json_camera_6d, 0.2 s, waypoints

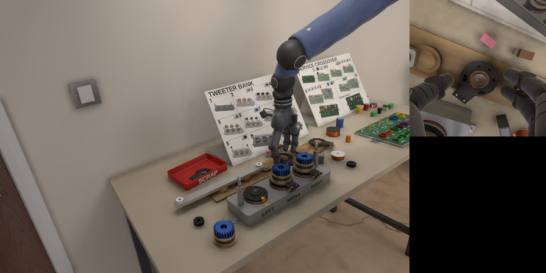R 287 59 986, 12 91 39, 65 -37 67, 78, tips 0 -51 176, 15 51 178, -15 50 178. Base. Camera 1382, -11 -91 -40
{"arm": {"position": [0.287, 0.059, 0.986], "rotation": [-0.754, -0.173, 0.634, 0.646, -0.367, 0.669], "gripper": 0.078, "thumb": [0.000, -0.051, 0.176], "index": [0.015, 0.051, 0.178], "middle": [-0.015, 0.050, 0.178]}, "base": [0.000, 0.000, 0.000]}

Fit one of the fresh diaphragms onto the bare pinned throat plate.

{"arm": {"position": [0.288, 0.067, 0.989], "rotation": [-0.754, -0.175, 0.632, 0.646, -0.369, 0.668], "gripper": 0.078, "thumb": [0.000, -0.050, 0.176], "index": [0.015, 0.049, 0.178], "middle": [-0.015, 0.048, 0.178]}, "base": [0.000, 0.000, 0.000]}
